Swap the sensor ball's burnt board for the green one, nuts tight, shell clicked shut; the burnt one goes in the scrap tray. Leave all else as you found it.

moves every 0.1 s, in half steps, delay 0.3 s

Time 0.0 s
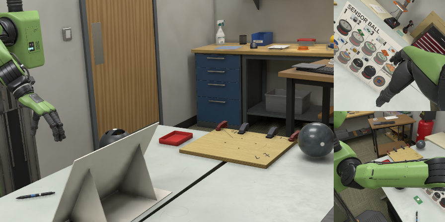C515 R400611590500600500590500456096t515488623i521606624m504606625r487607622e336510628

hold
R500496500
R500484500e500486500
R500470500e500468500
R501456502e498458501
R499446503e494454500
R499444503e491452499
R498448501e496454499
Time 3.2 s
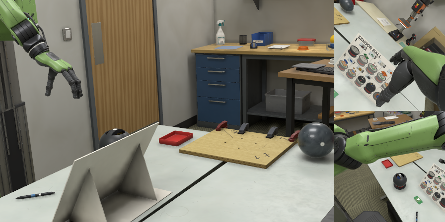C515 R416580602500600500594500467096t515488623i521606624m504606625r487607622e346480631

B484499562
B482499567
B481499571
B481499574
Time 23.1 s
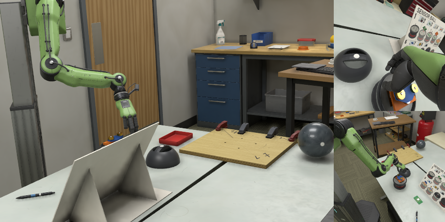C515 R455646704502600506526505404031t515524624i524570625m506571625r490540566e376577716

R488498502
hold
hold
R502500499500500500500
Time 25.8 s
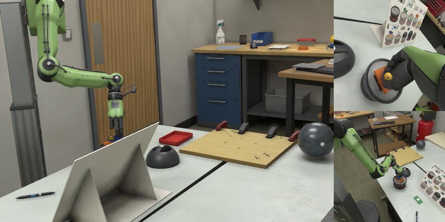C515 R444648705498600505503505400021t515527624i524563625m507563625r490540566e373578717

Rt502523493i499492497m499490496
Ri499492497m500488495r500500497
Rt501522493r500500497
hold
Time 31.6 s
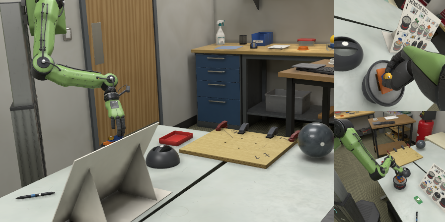C515 R444647705499600505536505407017t517529625i523561624m506562625r490541559e366573711

R498500501471400497500r500501499
R498502501467410497500
R498502501467422497500t496510497i500498500m500496498
R499502498478450497500t499503499i500499500m500498499
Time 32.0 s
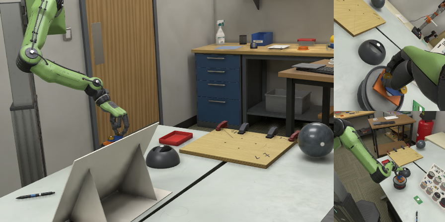C515 R444647706502600491595496470017t517530624i523562624m506563625r490543556e357562700

Rt500499500i500501500m500500499
R504500494511522500500t500497500i500502500m500502500
R506500494527558503500t499496500i500503500m500503500
R506500494533582503500t499496500i500504500m500504500
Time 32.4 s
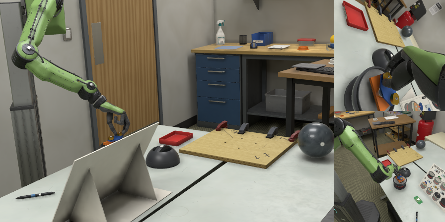C515 R443647706511597476599493515017t517530624i523562625m506563626r490543555e356560699

R504500494530592502500t499495500i500505500m500505500r500498504
R505498496526602501500t499497500i500503500r500499505
R503498497520608502500i500502501r500499505
R501500496513612502500t499500500r500499506
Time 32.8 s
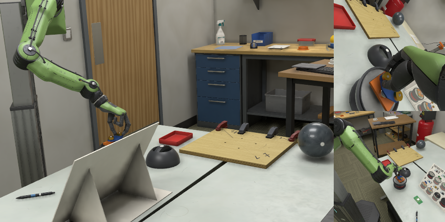C515 R444648705503599489598495480025t517526624i523566625m506566625r490543555e357561700

R501500496508612504500
R501498497501612508500r500499504
R502498499498610511500t499504500i500495500m500496500
R500498500494604506500t500505500i500494500m500495500
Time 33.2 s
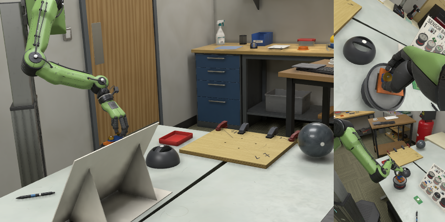C515 R444648705500600504555503417031t516523624i523569625m506570625r490541562e362570708

R498498501489598500500i500494500m500495500
R496498501485590493500t500504500i500496500m500495500
R496498501481578490500t500504500
R496498501487550492500t500499500m500499500
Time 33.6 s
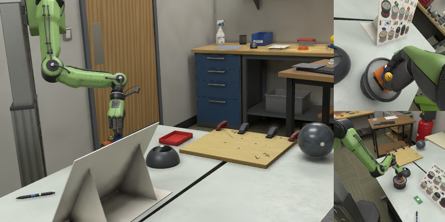C515 R444648705499600503469502405023t515527624i523564626m506566625r490540566e382580723

R498500501495516498500t500505499i500497499m500498499
R499500498508474504500t501510497i499494498m500495497r500500497
R501498496516438509500
R501498496519416510500i499494498m500495498r500500497
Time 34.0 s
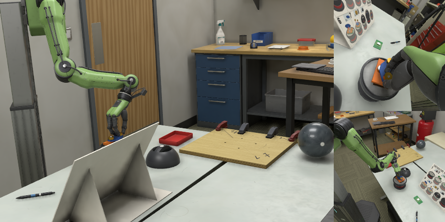C515 R444647705504600492430497428020t515529625i524562626m506564626r490540566e389581727

R501498496515406507500t500510498m500495499r500500497
R501498497509398501500t499512497
R500500500504392494500t499515496i499495499r500500497
R498500501501386491500t499516495r500501497
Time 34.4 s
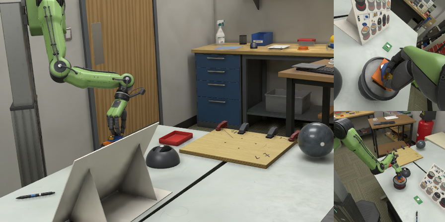C515 R444648705500600501461501408017t516529624i523561625m506563625r490540563e382580723

R498500501497384492500
R499500503490386495500r500501498
R499500503484388497500r500501498
R499500503478394497500
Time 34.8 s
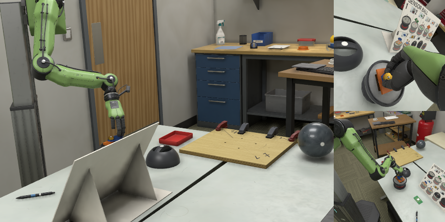C515 R444647705499600505537505407017t516528625i523560625m506561625r490541559e366573711

R497500503473402497500
R496502501470412498500
R496502501467422497500t498511497r500501499
R497502499478450497500t499503499i500498499m500498499r500501500
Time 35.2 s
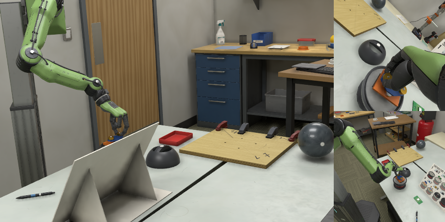C515 R444647706501600493593497463017t516529624i523560625m506562625r490542557e358563701

R499502496489478498500t500499500i500501500m500501500r500500501
Rt500497500i500502500m500502500r500499501
Rt499496500i499503500m500503500r500499500
R501502497500500500500t499495500i500504500m500504500
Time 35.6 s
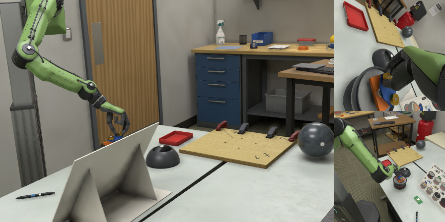C515 R443647706511596476598493518018t517529624i524561625m506563626r490543556e356559698

Rt498493501i500508500m500505500r500499504
Ri500506500r500499505
R502500499502504499500t498494501i500503500r500499505
R505500496513528502500r500499505
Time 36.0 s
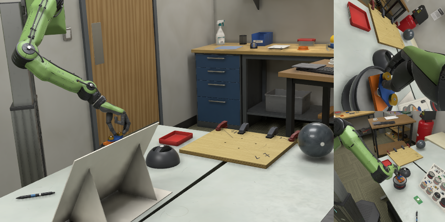C515 R443647705512596475598493519024t517527624i523565626m506566626r490542556e356559698

R509500495526558501500t499496500r500499504
R509500497532580501500t500497500r500500503
R505500496530590502500
R503500497526600501500t501501500r500500501
